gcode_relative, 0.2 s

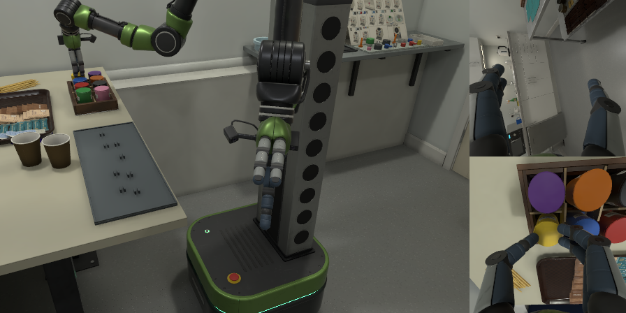R 516 -532 839, -1 0 -100, -6 100 0, 29, tips 0 -23 144, 12 23 147, -12 24 147. L 323 599 953, 48 75 -45, -25 -38 -89, 126, tips 0 75 145, 12 -74 147, -12 -74 147. Base. Camera 573 1020 1306, -36 -79 -50, -91 41 3

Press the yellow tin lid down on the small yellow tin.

T1 G91 G1 X0.0 Y0.0 Z0.0 A0.0 B0.0 C0.0 S14.8
T1 M100 (thumb) 0.0 -11.0 4.9
T1 M100 (index) 0.0 10.0 3.0
T1 M100 (middle) 0.0 9.0 3.0
